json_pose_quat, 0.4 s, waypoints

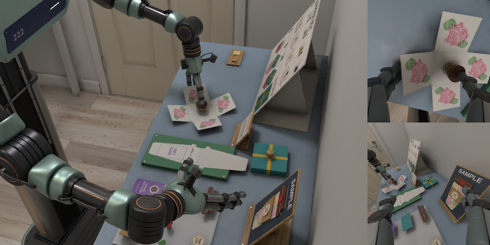R 621 -109 993, 21 88 -44, 95 -29 -13, 126, tips 0 -75 146, 12 74 147, -12 74 147. L 360 375 793, 13 -16 -98, 60 -77 21, 115, tips 0 68 145, 12 -64 147, -12 -64 147. Base. Camera 873 -691 1795, -34 63 -69, 91 42 -6
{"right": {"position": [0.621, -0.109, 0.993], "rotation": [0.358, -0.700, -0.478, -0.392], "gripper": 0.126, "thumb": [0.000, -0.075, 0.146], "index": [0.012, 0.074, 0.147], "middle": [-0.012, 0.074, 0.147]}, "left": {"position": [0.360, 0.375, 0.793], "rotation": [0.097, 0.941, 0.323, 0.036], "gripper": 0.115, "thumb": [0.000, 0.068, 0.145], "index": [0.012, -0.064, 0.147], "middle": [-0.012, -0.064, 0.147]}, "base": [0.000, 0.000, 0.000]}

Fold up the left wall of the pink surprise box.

{"left": {"position": [0.365, 0.368, 0.797], "rotation": [0.062, 0.943, 0.326, 0.022], "gripper": 0.082, "thumb": [0.000, 0.054, 0.146], "index": [0.012, -0.044, 0.147], "middle": [-0.012, -0.045, 0.147]}}
